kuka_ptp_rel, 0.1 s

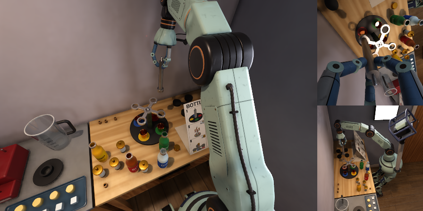R joints 10 32 45 12 103 -130, 550 -48 400, -10 20 -97, -52 82 22, 16, tips 0 -15 146, 15 8 146, -14 7 146. Torso joints 282. Base. Camera 46 179 712, 63 -26 -73, -39 -92 0

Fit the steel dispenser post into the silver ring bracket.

PTP_REL {A1 -2.70, A2 -1.12, A3 1.59, A4 -1.90, A5 0.72, A6 -8.06}
GRIP(0.9)
